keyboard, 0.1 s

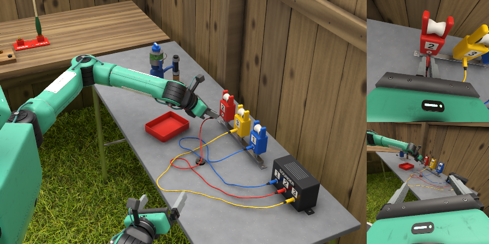R -55 943 996, 34 7 94, 88 -37 -29, 110. L 113 1075 1589, 70 64 32, 42 -1 -91, 10. Base. Camera 1153, 0 57 82, 100 0 0

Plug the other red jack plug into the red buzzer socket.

L> d2 w2 x10
